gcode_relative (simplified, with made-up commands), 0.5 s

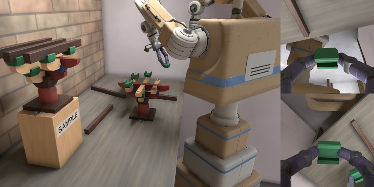R 285 -36 242, 0 0 -100, 1 100 0, 26, tips 0 -20 145, 0 23 146. L 391 53 177, -42 -26 -87, 53 -85 0, 27, tips 0 21 145, 0 -22 146. Base. Camera -561 829 487, 78 -50 -37, -53 -85 1

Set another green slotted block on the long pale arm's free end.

T1 G91 G1 X0.0 Y0.0 Z0.0 A0.0 B0.0 C0.0 S11.6
T2 G91 G1 X-36.9 Y55.1 Z52.0 A0.1 B0.4 C-15.3 S11.6
